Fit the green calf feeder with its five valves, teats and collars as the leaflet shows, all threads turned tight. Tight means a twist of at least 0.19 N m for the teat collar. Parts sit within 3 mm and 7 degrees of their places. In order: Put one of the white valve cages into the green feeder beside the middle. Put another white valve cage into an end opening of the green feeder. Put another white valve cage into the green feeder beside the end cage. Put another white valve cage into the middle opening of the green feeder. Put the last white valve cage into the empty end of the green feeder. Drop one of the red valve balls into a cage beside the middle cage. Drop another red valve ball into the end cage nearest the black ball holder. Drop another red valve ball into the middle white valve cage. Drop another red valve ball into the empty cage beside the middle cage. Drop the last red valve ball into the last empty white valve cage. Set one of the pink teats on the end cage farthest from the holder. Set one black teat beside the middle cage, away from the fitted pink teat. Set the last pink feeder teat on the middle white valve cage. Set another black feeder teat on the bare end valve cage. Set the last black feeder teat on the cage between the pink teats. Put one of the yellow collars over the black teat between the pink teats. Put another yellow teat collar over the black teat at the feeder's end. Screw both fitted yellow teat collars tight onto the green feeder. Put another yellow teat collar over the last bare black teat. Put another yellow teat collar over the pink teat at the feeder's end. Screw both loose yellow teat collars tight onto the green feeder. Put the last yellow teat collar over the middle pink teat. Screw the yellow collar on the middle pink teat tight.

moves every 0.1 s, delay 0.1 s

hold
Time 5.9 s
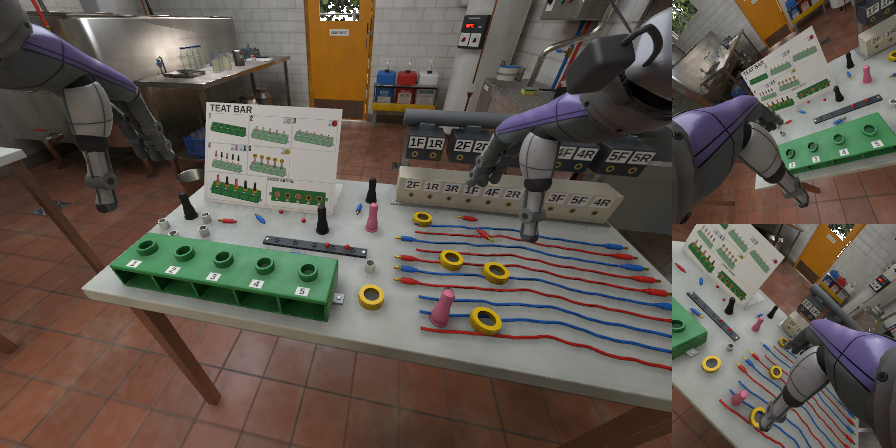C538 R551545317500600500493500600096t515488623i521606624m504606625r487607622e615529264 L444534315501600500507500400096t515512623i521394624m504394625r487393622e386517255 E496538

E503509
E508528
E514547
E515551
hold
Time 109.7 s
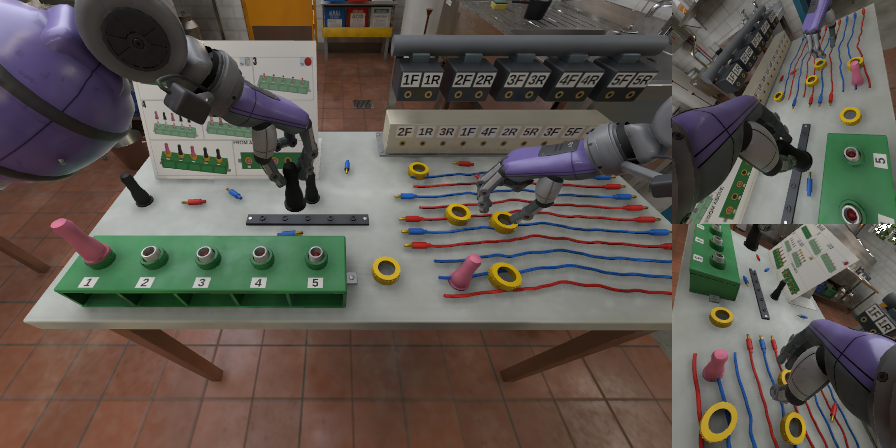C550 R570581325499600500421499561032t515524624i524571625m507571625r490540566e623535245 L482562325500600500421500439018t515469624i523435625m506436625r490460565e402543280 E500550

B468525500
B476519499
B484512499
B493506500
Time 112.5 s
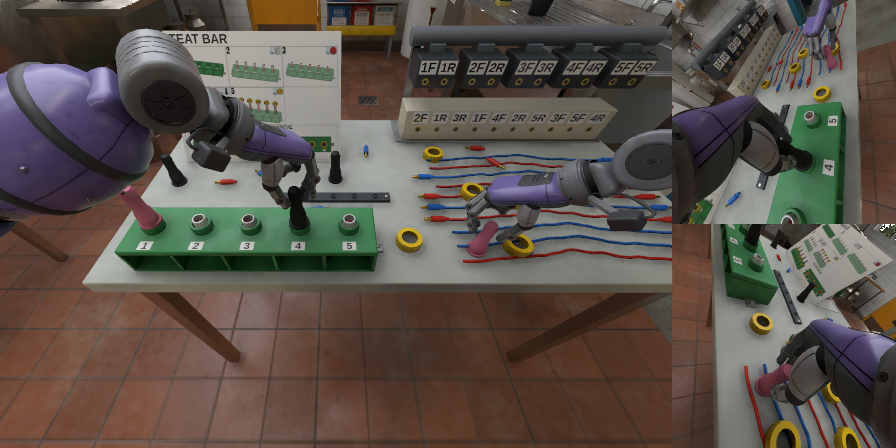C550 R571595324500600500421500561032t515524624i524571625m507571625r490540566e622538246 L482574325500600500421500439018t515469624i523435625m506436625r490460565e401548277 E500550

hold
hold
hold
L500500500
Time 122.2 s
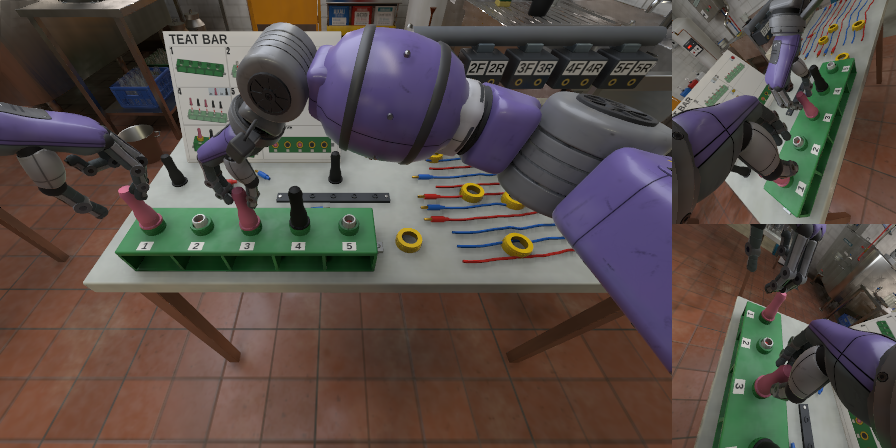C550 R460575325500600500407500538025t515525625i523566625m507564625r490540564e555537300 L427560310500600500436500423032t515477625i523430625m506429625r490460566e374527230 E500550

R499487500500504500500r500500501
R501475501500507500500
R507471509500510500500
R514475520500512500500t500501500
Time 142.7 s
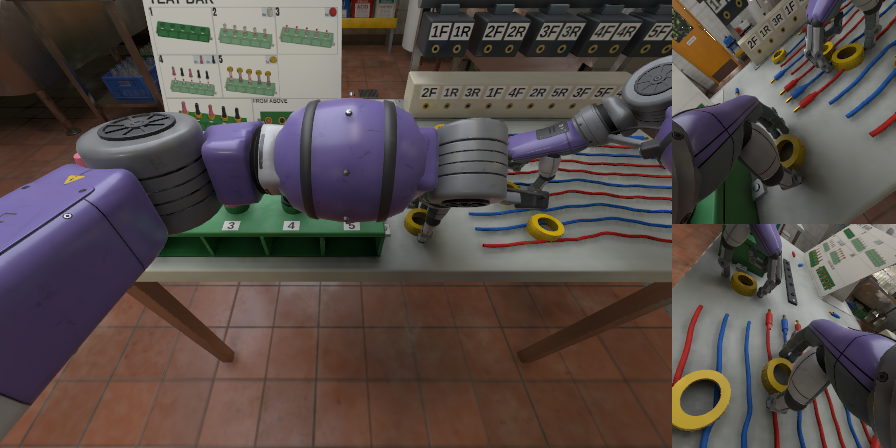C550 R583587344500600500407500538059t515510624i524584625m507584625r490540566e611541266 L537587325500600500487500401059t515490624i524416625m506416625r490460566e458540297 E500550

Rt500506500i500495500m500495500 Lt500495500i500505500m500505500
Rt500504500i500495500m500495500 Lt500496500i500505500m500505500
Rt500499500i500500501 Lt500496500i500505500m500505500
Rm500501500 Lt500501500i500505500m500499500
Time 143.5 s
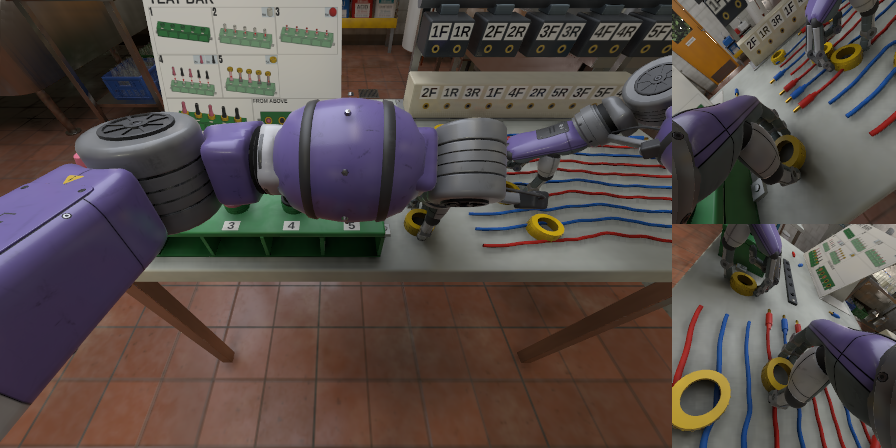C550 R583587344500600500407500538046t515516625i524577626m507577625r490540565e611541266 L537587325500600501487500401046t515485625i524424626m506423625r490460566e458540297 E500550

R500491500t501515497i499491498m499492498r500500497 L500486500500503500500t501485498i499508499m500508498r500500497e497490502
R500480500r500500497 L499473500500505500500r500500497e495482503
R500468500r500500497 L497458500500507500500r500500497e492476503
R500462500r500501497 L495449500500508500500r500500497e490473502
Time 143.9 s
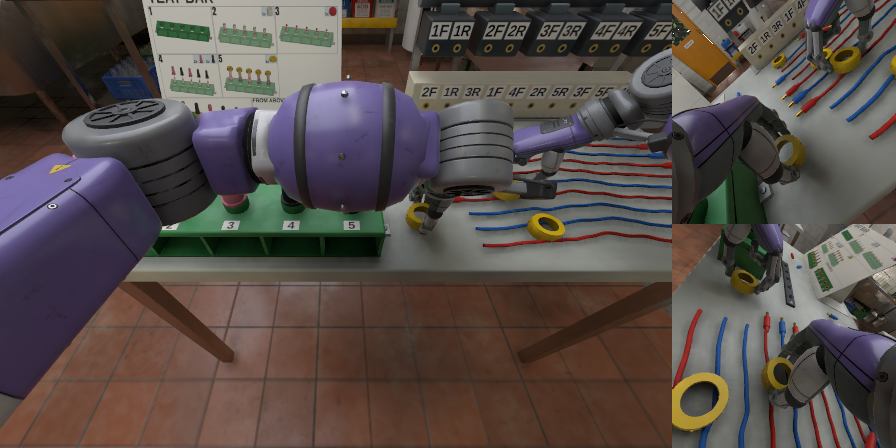C550 R583583344500600500407500538044t515517624i524576625m506576625r490540561e611540266 L537581325500600501484500401045t515484625i524425625m506424625r490460561e457536298 E500550

R500458500 L491444500500509500500e486471502
R499461499e499484504 L486447499499509500500t501484497r500499498e483473501
R499468500i499492499r500501498e499485504 L479448499499509500500e477475498
R500476500 L474451498500509500500e474476497
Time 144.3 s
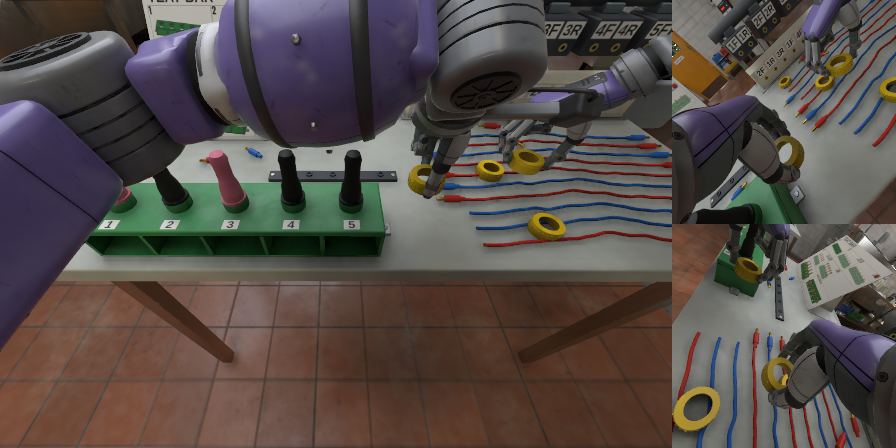C550 R583567344500600500407500538044t515517624i524576625m506576625r490541558e611534267 L533560324500600500472500404044t515484625i523426625m506424625r490460558e452524299 E500550

R500488500 L465457498500509500500r500499499
L459464497500509500500
L453473497500509500500
L448481497500509501500r500499499
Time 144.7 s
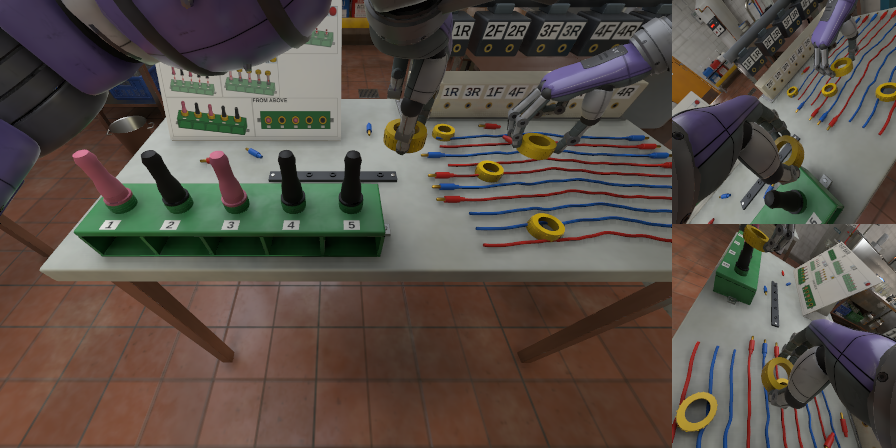C550 R583560344500600500407500538044t515517624i523577625m506576625r490542556e611531268 L520542323501600501460501408044t515483624i523426625m506424625r490458557e438517297 E500550

L445488497499509501500
L443493496499509501500e448506479
Rt500515498m501493499r499501500 L443495496499509500500e447507474
L444495496499509500500
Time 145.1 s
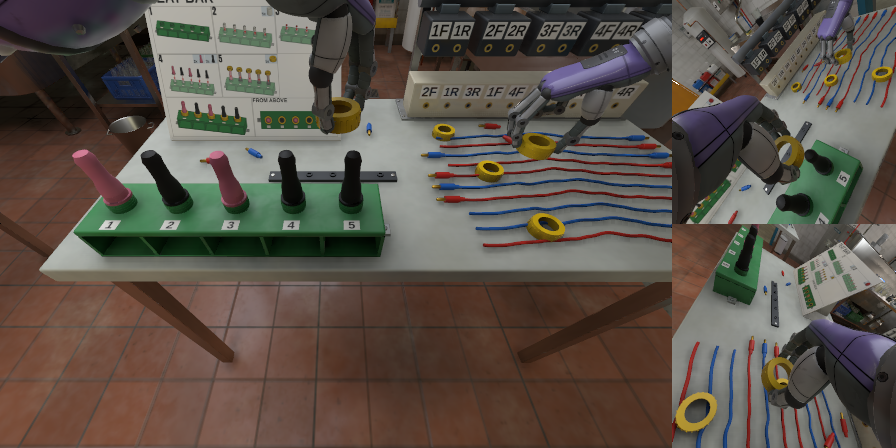C550 R583561344500600500407500538044t515517624i523577625m506576625r490542556e611531268 L498536321500600501448501415044t515483624i523426625m506424625r490457556e417519290 E500550

L443495496499509500500
L443496496500509501500
L444495497500509500500
L446495497499509500500
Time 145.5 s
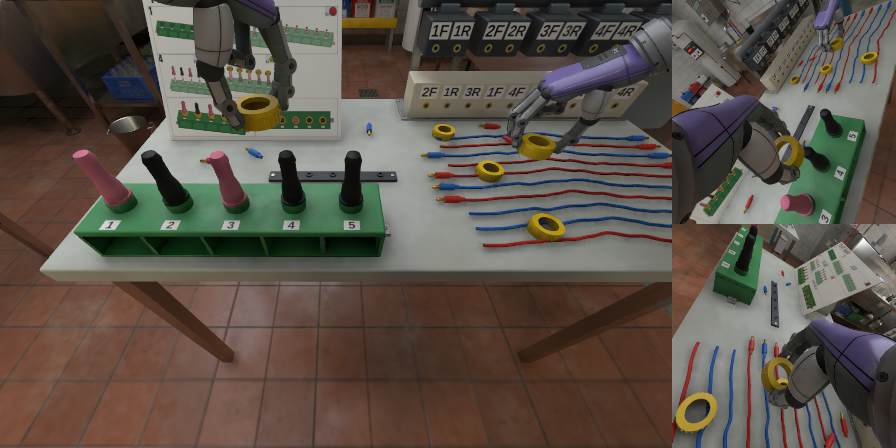C550 R583561344500600500407500538045t514517624i523576625m507576625r489543556e611531268 L475534320500600501438501422044t515483624i523426625m506424625r490457556e399523277 E500550

L455496497499507501500
L468497497500505501500
L482498499
hold
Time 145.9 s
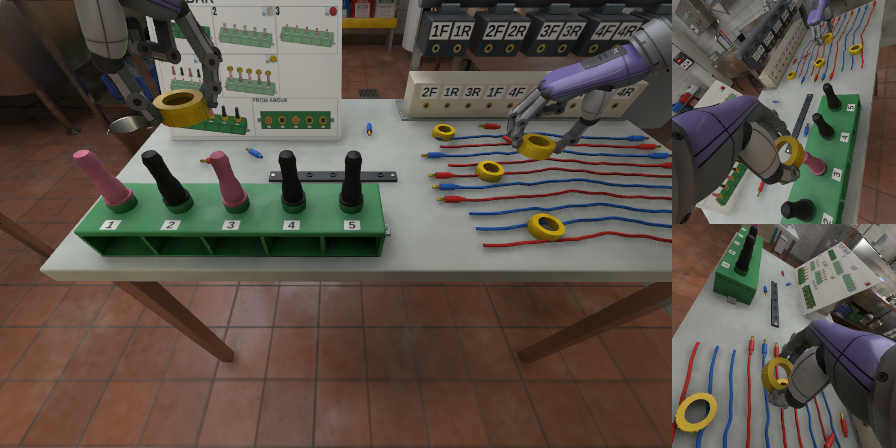C550 R583561344500600500407500538045t514517624i523576625m507576625r489543556e611531268 L456532318500600501430501429044t515483624i523426625m506424625r490457556e389525266 E500550

hold
hold
B500502500
B501509500
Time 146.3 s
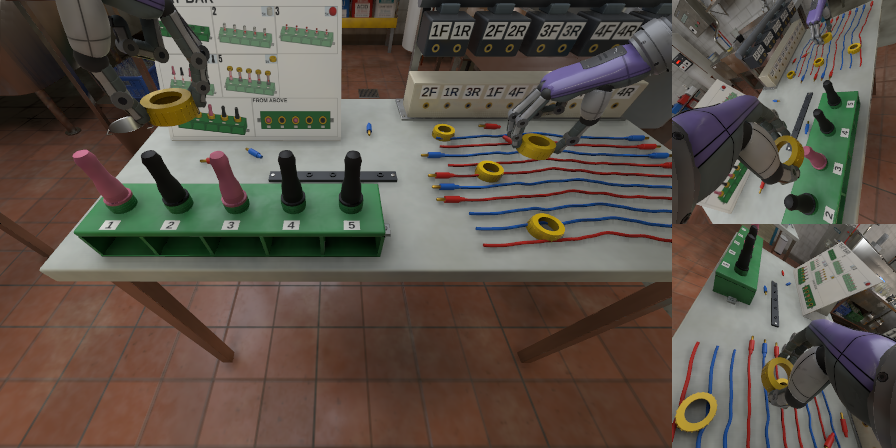C550 R583561344500600500407500538045t514517624i523576625m507576625r489543556e611531268 L455532318500600501429501429044t515483624i523426625m506424625r490457556e388526265 E500550

B503517500
Lt500485498i500506499 B504525501
B505529501
B505529501
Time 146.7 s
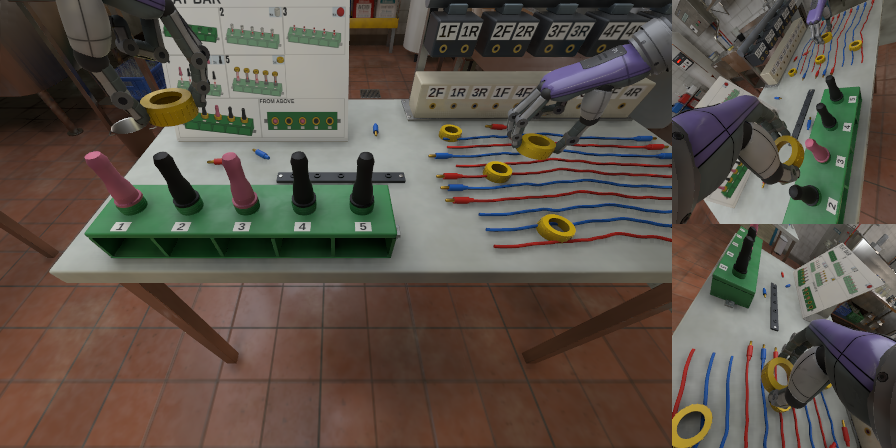C550 R583561344500600500407500538045t514517624i523576625m507576625r489543556e610531268 L455532318500600501430500429044t515483624i524426625m506424625r490457556e388525265 E500550

B504524500
B502517500
B501507500
hold
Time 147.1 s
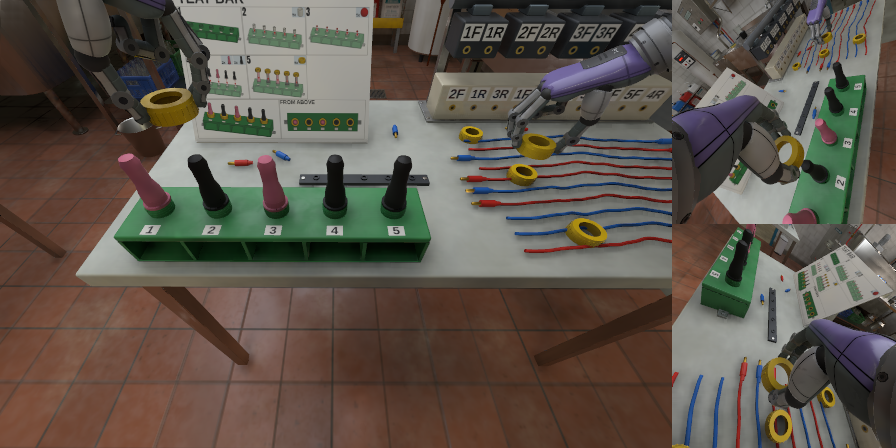C550 R583561344500600499407501538045t514517624i523576625m507576625r489543556e611531268 L455532318500600500429501429044t515483624i524426625m506424625r490457556e389525265 E500550

hold
hold
hold
hold
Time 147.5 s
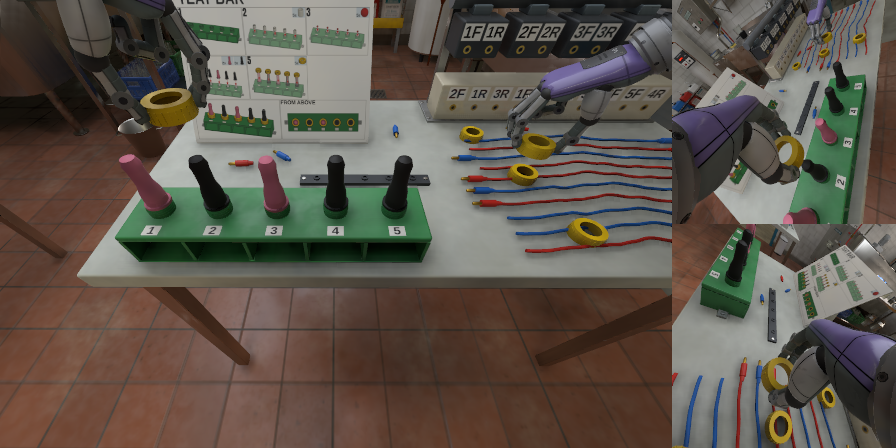C550 R583561344500600500407500538045t514517624i523576625m507576625r489543556e611531268 L455532318500600500429500429044t515483624i524426625m506424625r490457556e388526265 E500550

hold
R489495495500498500500
R475489490500496500500
R462483484501493500500
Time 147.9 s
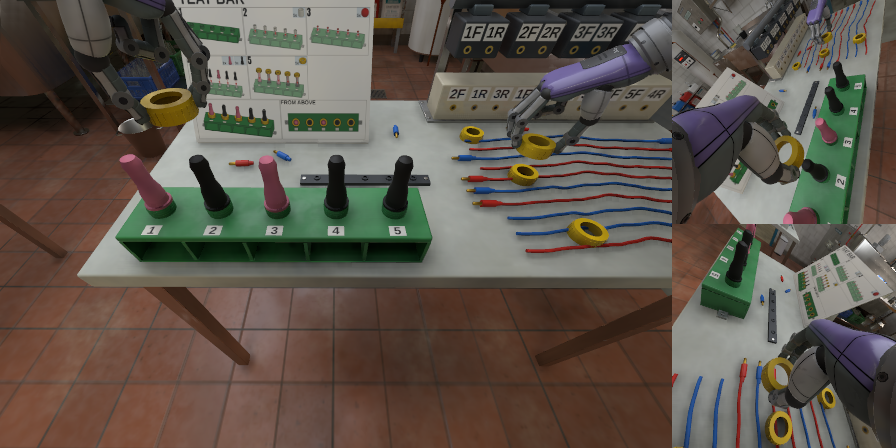C550 R582560344500600499407500537045t514517624i523576625m507576625r489543556e611531268 L455532318500600500429500429044t515483624i524426625m506424625r490457556e388526265 E500550

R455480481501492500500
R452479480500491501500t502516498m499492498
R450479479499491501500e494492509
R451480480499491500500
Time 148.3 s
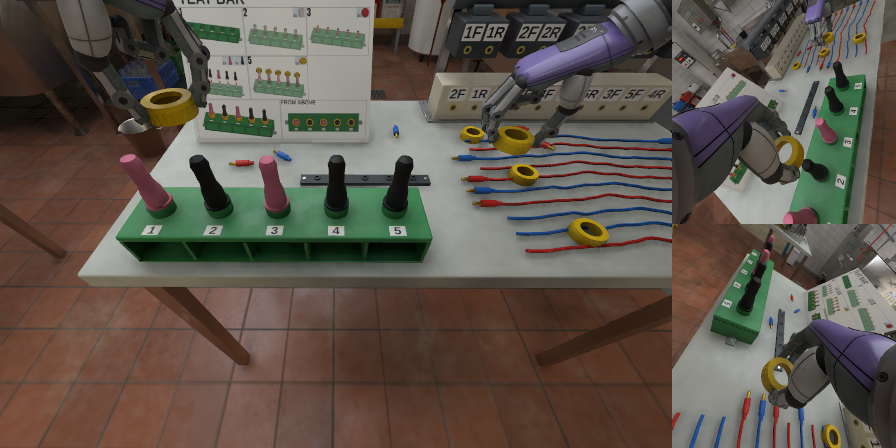C550 R564552336500600501404500527044t515517624i523576625m506576625r489543556e611530268 L455532318500600500429500429044t515483624i524426625m506424625r490457556e388526265 E500550

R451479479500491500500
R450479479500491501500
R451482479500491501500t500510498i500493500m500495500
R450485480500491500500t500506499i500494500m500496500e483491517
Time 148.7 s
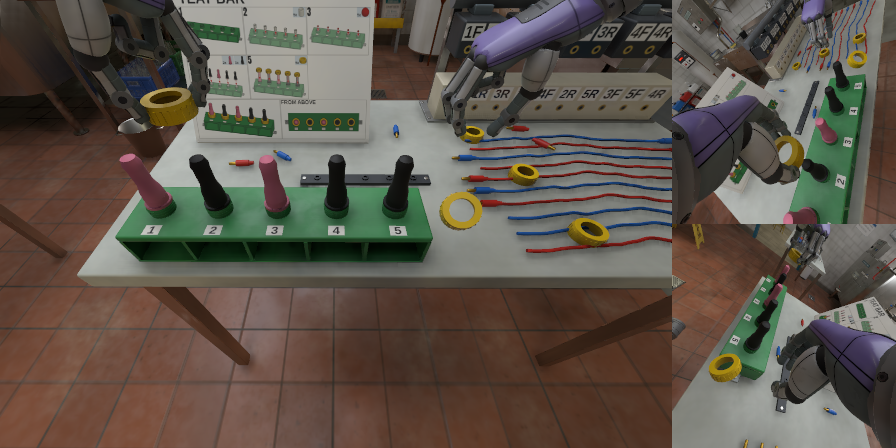C550 R544544328500600500401500514023t516530623i523569624m506569623r489543556e607527273 L455532318500600500429500429044t515483624i524426625m506424625r490457556e388525265 E500550

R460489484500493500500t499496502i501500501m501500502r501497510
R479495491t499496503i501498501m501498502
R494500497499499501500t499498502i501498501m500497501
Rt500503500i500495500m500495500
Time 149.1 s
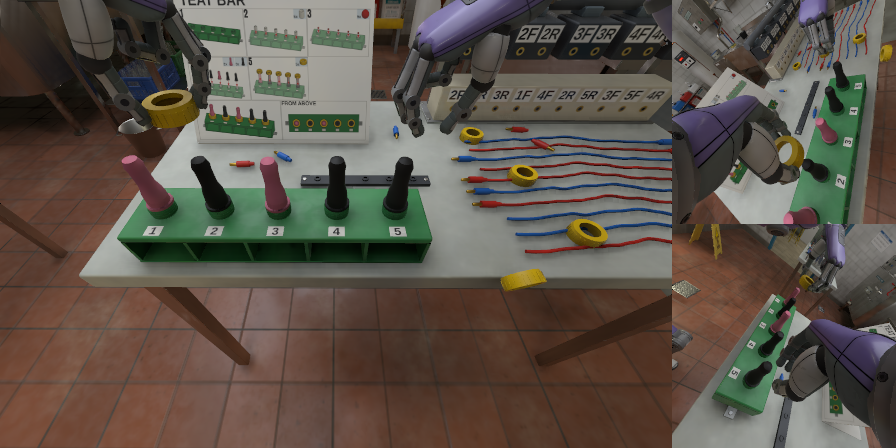C550 R529540321501600501400501505020t515531624i524566625m507566625r490540564e601525279 L455532318500600501429501429044t515483624i524426625m506424625r490457556e388526265 E500550

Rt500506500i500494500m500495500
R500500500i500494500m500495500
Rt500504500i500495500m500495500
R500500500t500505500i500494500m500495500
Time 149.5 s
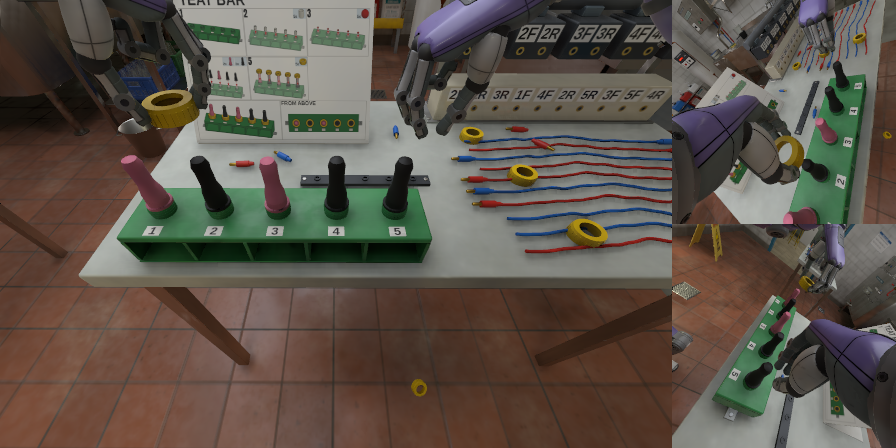C550 R528540321500600500400500505009t515535625i524559626m506560625r490540566e601525279 L455532318500600501429500429044t515483624i524426625m506424625r490457556e388526265 E500550

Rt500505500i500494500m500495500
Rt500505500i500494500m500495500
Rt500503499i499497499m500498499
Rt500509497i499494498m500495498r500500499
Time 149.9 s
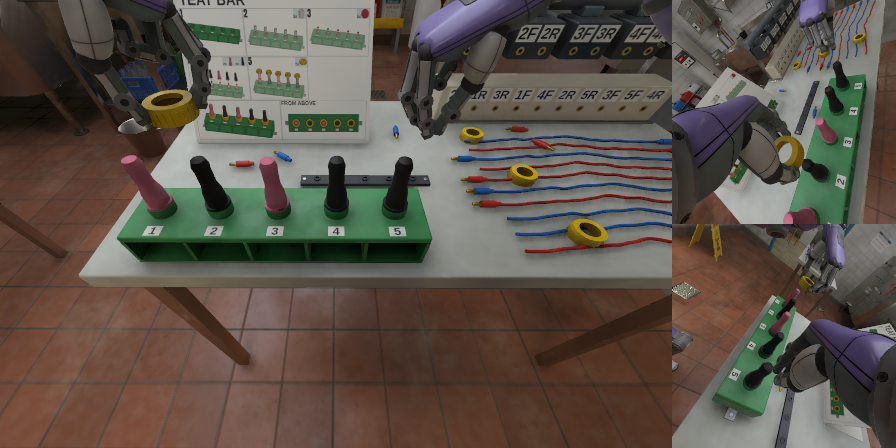C550 R528540321500600500400500505000t515541625i524552626m506553626r490540566e601525279 L455532318500600501429500429044t515483624i524426625m506424625r490457556e388526265 E500550

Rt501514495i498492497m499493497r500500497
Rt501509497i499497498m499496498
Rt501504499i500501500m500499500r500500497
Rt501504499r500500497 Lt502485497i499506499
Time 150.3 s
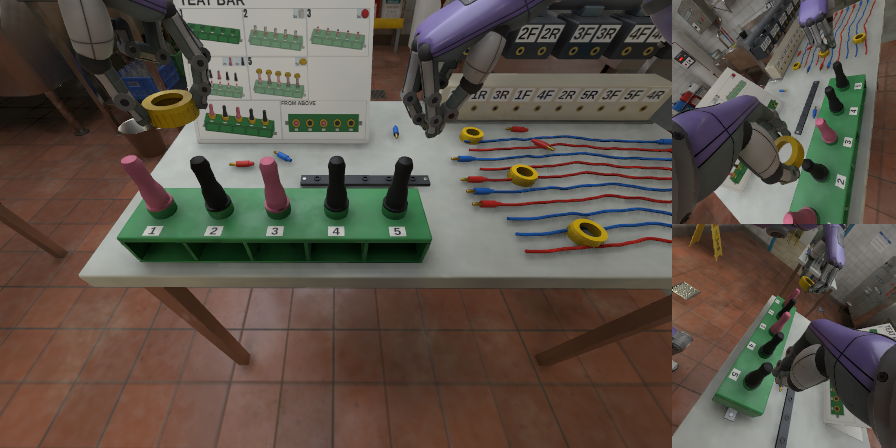C550 R528540321500600500400500505000t514542624i523548625m506550624r490540563e601525279 L455532318500600501429500429044t515483624i524426625m506424625r490457556e388526265 E500550

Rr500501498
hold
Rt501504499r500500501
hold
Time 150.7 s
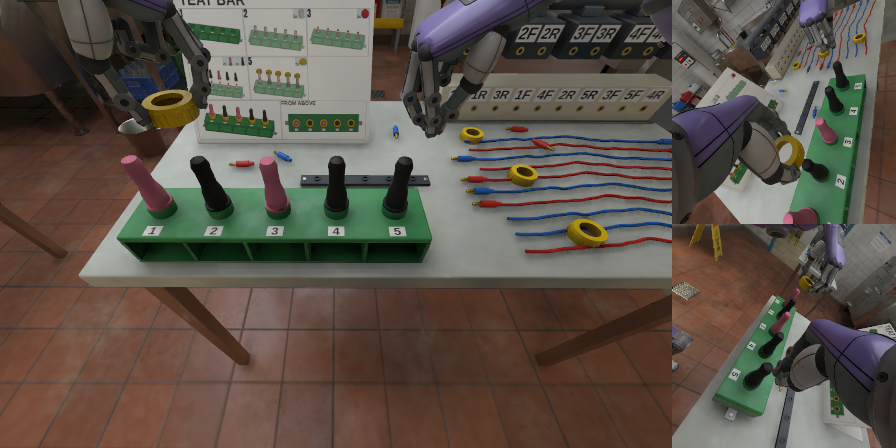C550 R528540321500600500400500505000t514541625i523548625m506551625r490541561e601525279 L455532318500600501429500429044t516483624i524426625m506424625r490457556e388526265 E500550

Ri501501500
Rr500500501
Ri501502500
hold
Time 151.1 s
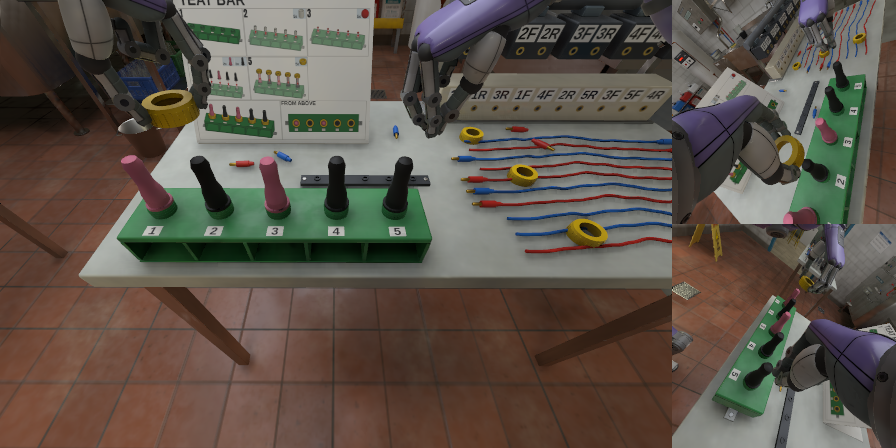C550 R528540321500600500400500505000t514541625i524548625m506551625r490541562e601525279 L455532318500600501429500429044t516483624i524426625m506424625r490457556e388526265 E500550

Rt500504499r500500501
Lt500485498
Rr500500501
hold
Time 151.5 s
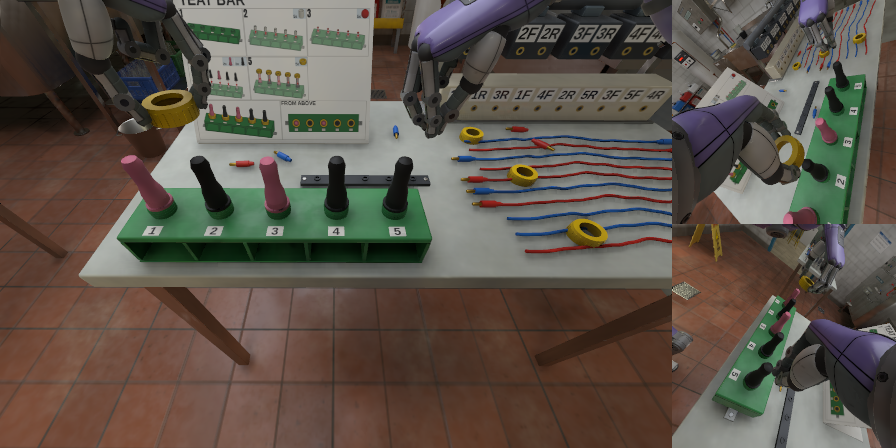C550 R528540321500600500400500505000t514541625i524548625m506551625r490541563e601525279 L455532318500600501429500429044t516483624i524426625m506424625r490457556e388526265 E500550

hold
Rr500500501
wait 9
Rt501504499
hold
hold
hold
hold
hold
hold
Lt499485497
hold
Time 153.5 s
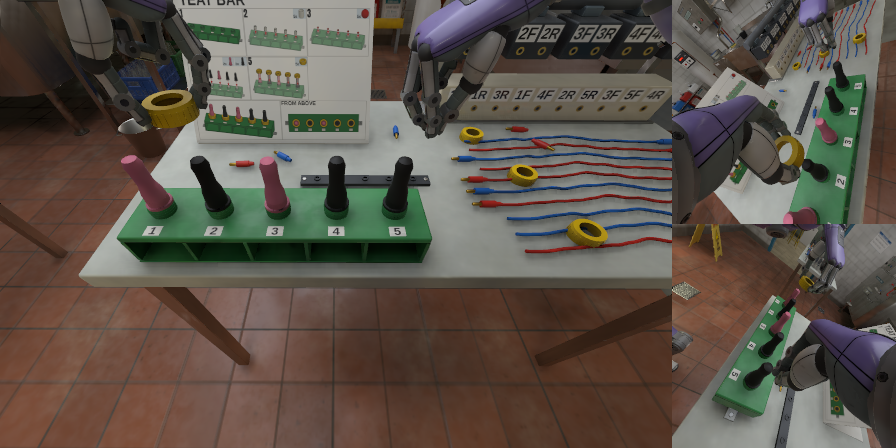C550 R528540321500600500400500505000t514541625i524548625m506551625r490541564e601525279 L455532318500600501429500429044t515483624i524426625m506424625r490457556e388526265 E500550

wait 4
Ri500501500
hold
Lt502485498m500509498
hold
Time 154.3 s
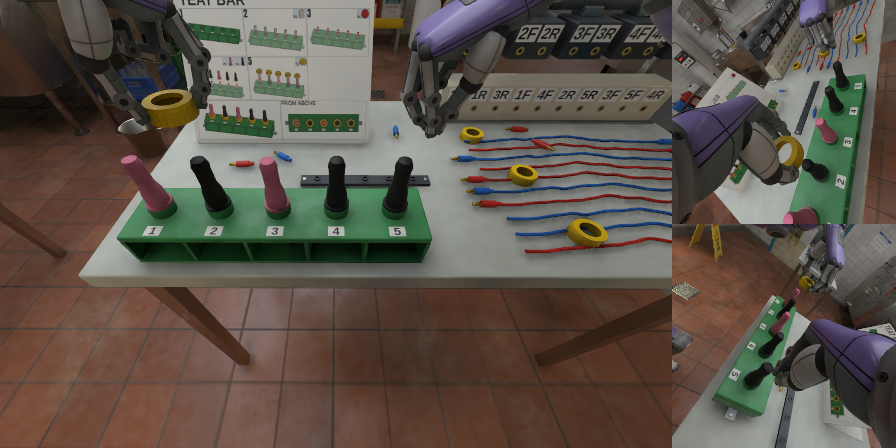C550 R528540321500600500400500505000t514541625i524548625m506551625r490541564e601525279 L455532318500600501429500429044t514483624i524426625m506424625r490457556e388526265 E500550

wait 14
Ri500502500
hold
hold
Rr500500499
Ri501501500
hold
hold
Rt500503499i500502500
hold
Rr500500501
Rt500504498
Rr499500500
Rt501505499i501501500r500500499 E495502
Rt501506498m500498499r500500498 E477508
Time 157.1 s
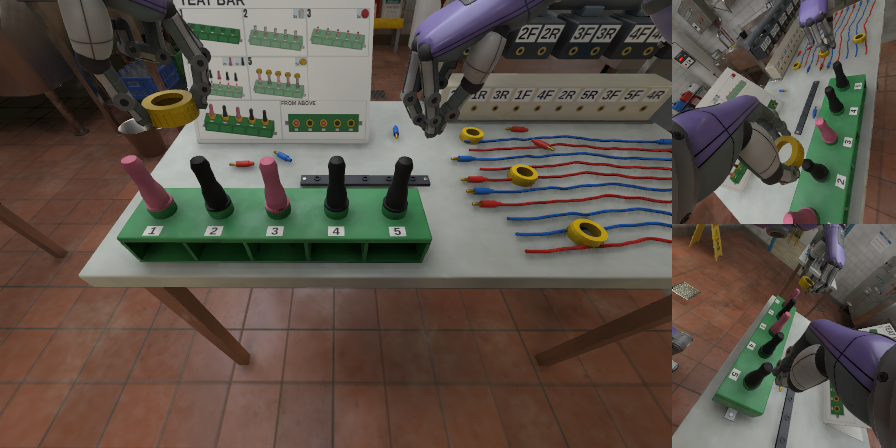C550 R528540321500600500400500505000t514541624i523549625m506551625r490541564e601525279 L455532318500600501429500429044t515483624i524426625m507424625r490457556e388526265 E500550

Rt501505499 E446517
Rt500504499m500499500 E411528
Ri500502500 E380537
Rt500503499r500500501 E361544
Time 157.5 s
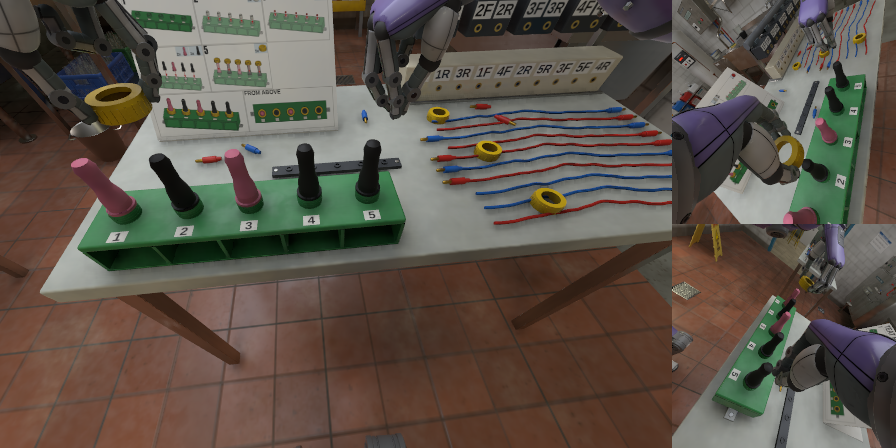C553 R513539325500600500401500488000t514541625i524548625m507551625r490541562e591524296 L441531310500600501442500418044t515483624i524426625m507424625r490457556e383525247 E490553

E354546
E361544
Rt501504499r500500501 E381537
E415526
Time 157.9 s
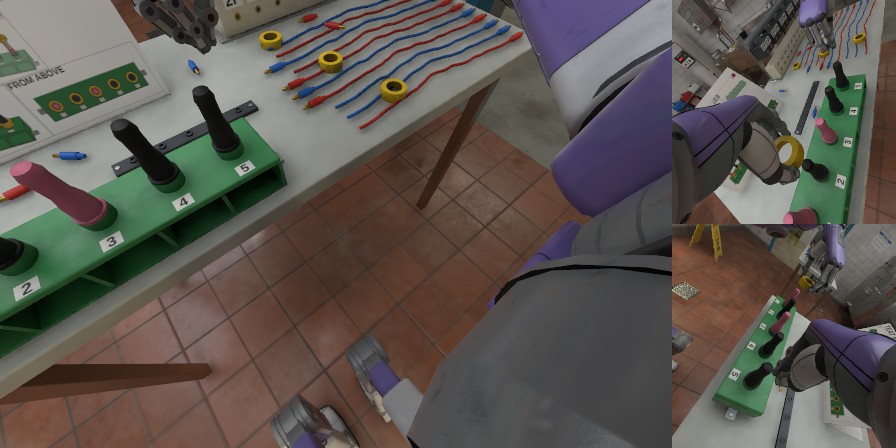C564 R458535319500600500424500436000t514541625i523548625m507551625r490541563e540520338 L406528267500600500497500400044t515483624i524426625m507424625r490457556e393521183 E457563

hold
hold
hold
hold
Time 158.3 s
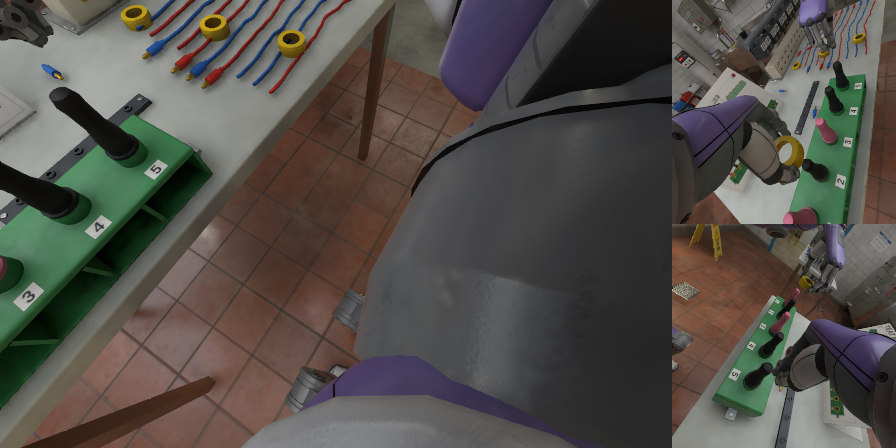C569 R435534305500600500445500416000t514541625i523548625m507551625r490541564e508519346 L400526240500600500525500403044t515483624i524426625m507424625r490457556e412520156 E441569

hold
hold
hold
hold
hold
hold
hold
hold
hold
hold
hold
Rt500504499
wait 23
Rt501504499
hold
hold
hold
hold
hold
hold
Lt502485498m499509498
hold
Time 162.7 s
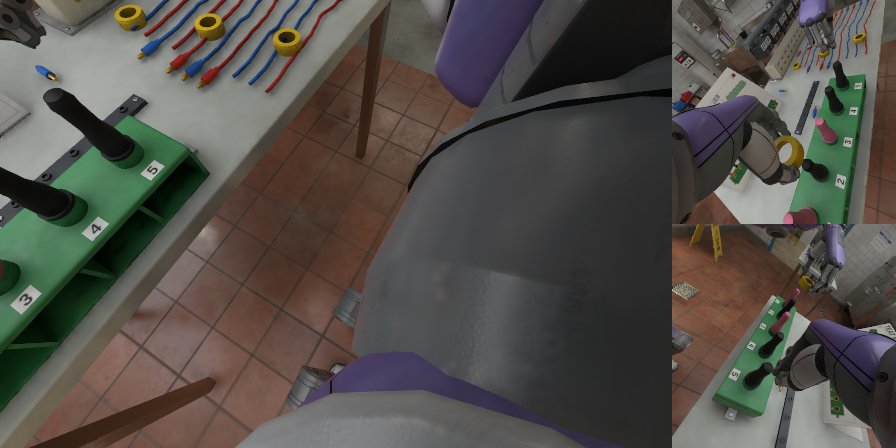C569 R434534305500600500446500416000t514541625i524549625m507551626r490541564e507519346 L400526240500600500526500403044t515483624i524426625m507424625r490457556e412520155 E440569

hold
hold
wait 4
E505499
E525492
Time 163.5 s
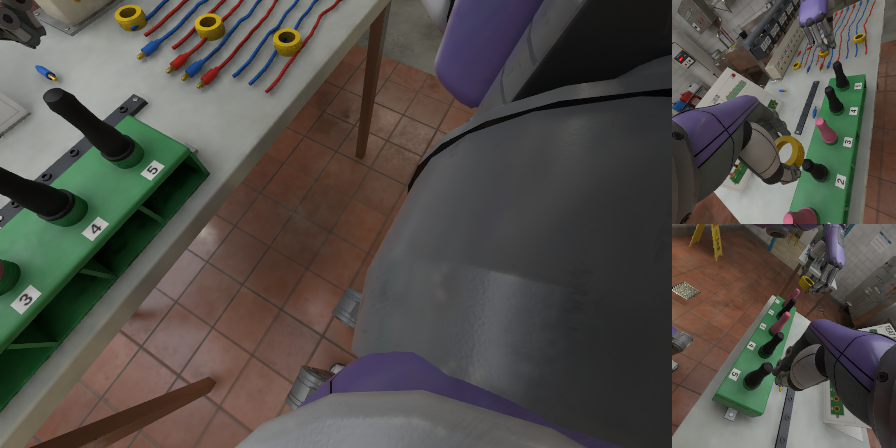C569 R434534305500600500446500416000t514541625i524549625m507551626r490541564e507519346 L400526240500600500526500403044t516484624i524426625m506424625r490457556e412520155 E440569

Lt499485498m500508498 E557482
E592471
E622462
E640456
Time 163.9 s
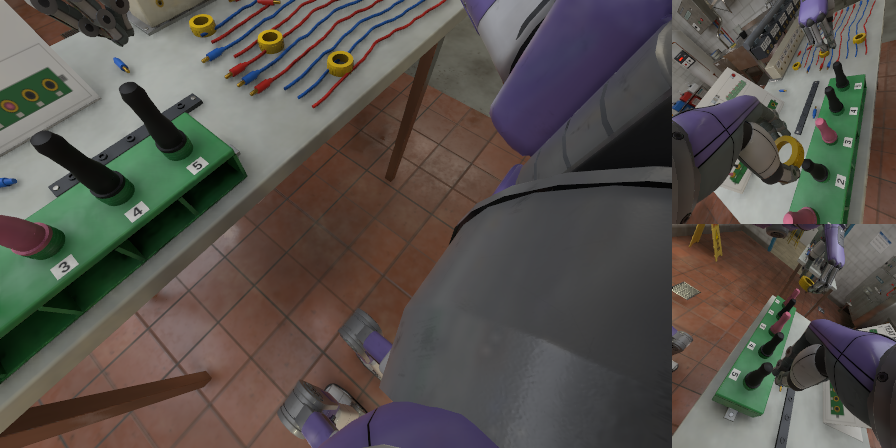C565 R453535317500600500428500431000t514541625i524549625m507551626r490541564e533520340 L404527262500600500503500400044t515484624i524426625m506424625r490457556e396521177 E454564

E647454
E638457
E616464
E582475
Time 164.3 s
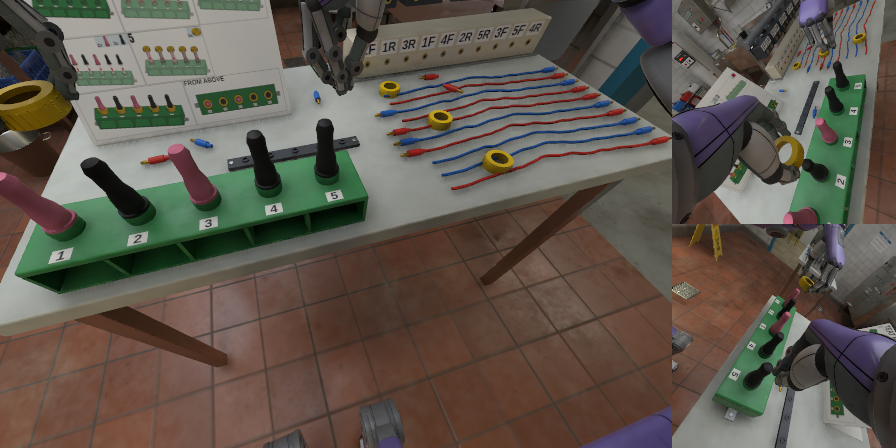C554 R508539326500600500401500483000t514541625i524549625m507551626r490541564e588524301 L436531307500600501447500415044t515484624i524426625m506424625r490457556e383524241 E487554

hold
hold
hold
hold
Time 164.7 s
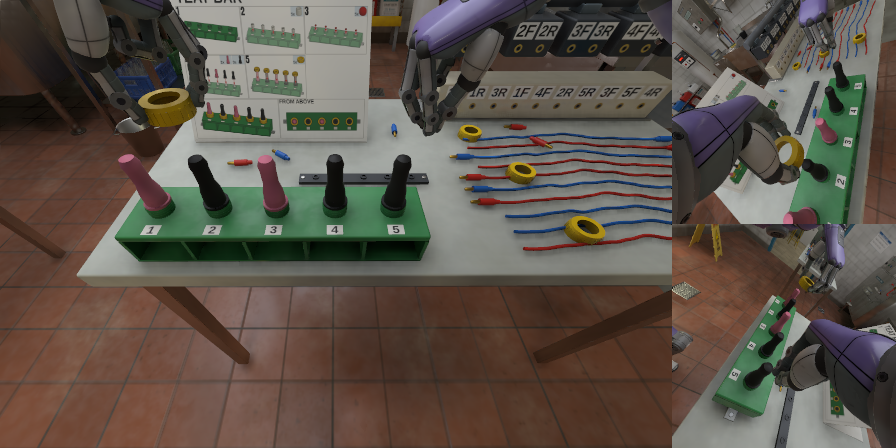C550 R528540321500600500400500505000t514541625i524549625m507551626r490541564e601525280 L455532318500600501430500429044t515484624i524426625m506424625r490457556e388526265 E500550

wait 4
Ri500501500
hold
hold
R512505506500504500500i501504501
R526510513500509500500t500498500i502507502m500505501
R540515520500513500500t500483501i502519503m501515501r500500501
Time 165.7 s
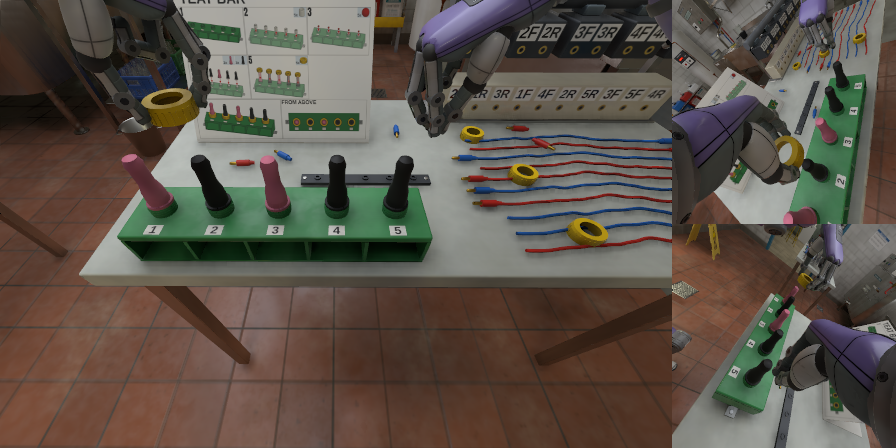C550 R532541323500600500400500508000t514541625i524549625m507551626r490541564e602525279 L455532318500600501429501429044t515484624i524426625m506424625r490457556e388526265 E500550

R547518524500516500500t501474500i503529501m500525500r500500502
R550519526500517500500t501473499i500526499m499525499
R550519526501517500500i498518497m499518499e514504483
R549519526501517499500e511503486
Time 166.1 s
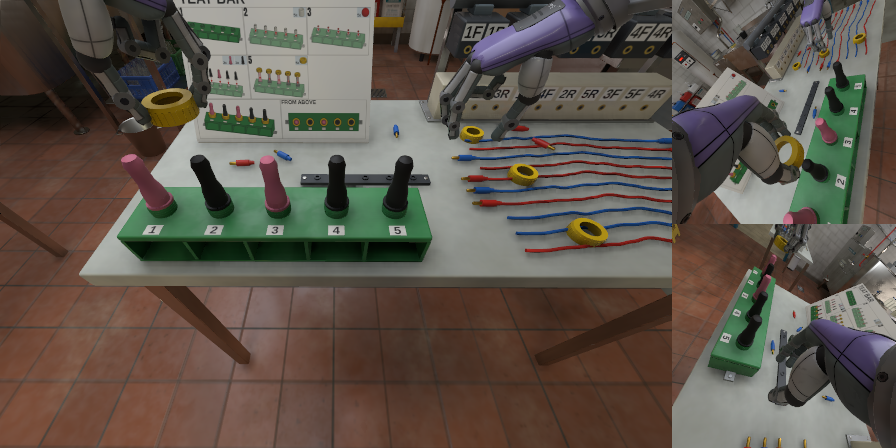C550 R550548332499600500405500530048t515515625i525577627m506578626r490541566e608529272 L455532318500600501429501429044t515484624i524426625m506424625r490457556e388526265 E500550

R551520526500517499500i499504499e509504487
R550521526500517500500e506504492
R550520526500517500500
R549521525500517499500
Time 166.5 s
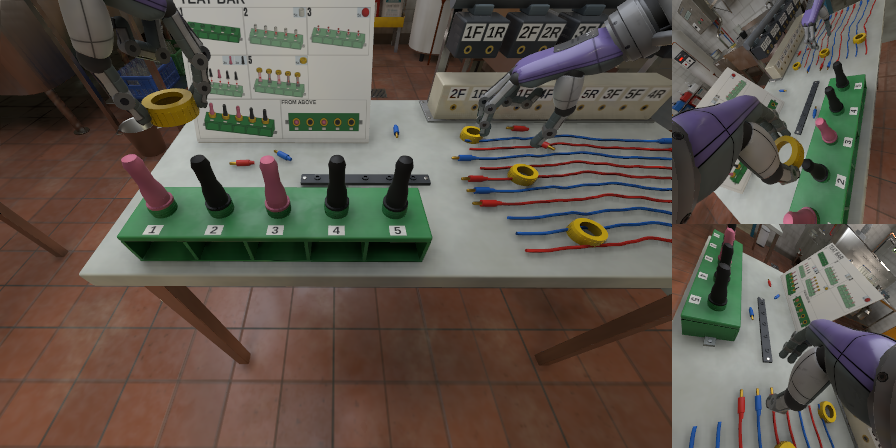C550 R571556343499600500415500552059t515510624i524583625m506584625r490541566e612530267 L455532318500600501429500429044t515484624i524426625m506424625r490457556e388526265 E500550

R549522525500517499500
R547525525501517499500
R542528523501516500500
R532528518501514499500
